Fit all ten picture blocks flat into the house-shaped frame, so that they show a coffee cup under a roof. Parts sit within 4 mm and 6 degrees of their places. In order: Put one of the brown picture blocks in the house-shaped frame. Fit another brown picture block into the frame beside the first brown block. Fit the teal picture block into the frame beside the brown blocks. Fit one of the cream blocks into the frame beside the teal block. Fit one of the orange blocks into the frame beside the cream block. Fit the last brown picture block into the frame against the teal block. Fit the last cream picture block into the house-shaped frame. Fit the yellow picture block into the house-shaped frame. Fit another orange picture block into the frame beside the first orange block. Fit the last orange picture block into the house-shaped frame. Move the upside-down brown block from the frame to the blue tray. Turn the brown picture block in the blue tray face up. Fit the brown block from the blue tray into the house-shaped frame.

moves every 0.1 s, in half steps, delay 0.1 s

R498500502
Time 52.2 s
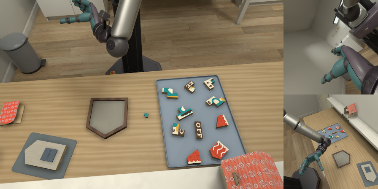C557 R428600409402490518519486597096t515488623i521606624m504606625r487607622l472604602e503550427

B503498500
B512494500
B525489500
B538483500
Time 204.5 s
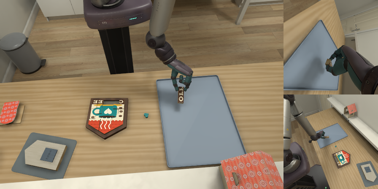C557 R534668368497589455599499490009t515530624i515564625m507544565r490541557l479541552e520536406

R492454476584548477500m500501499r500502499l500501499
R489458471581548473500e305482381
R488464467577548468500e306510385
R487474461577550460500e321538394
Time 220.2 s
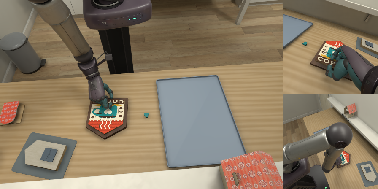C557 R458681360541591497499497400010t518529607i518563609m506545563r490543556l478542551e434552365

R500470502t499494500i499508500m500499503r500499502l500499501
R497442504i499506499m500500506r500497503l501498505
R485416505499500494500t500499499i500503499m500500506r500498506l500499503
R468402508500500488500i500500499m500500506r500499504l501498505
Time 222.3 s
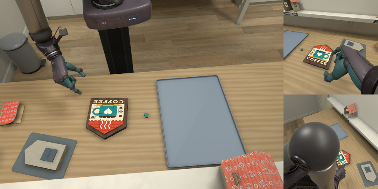C557 R430655369556583499499500400054t516503622i515599625m506543574r490540566l479539560e418531387

Rt499491500i500504499
Rt499497499
hold
hold
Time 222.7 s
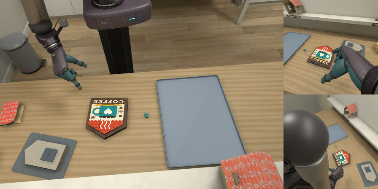C557 R432650372556583499499500400071t516489623i515605624m506543574r490540566l479539560e421525391

hold
hold
hold
hold
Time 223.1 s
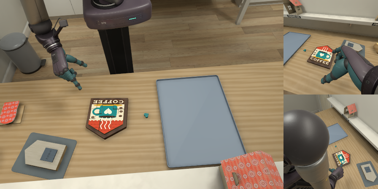C557 R432650372557582499499500400072t516488623i515605624m506543574r490540566l479539560e421525391

hold
hold
hold
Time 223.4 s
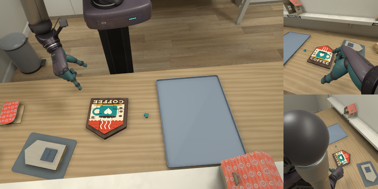C557 R432650372557582499499500400072t516488623i515605624m506543574r490540566l479539560e421525391

hold
hold
hold
hold
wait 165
done
